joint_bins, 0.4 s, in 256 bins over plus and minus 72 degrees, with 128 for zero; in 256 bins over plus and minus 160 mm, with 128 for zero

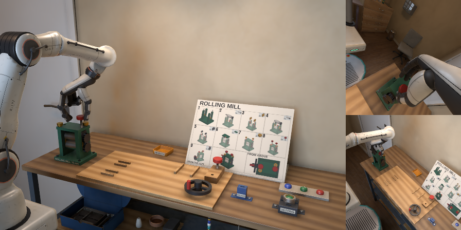R joints 0 18 86 -3 113 -155, 546 116 213, 1 0 -100, -41 91 0, 51, tips 16 26 177, 34 99 178, 8 98 178, -14 57 93, -30 56 84. Torso joints 501. Base. Camera -478 -842 609, 87 42 -28, 43 -90 0

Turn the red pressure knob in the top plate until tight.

121 131 125 129 127 131 82 132 133 128 128 128 128 128 128 128 128 128 128 128 128 128 128 128 128 128
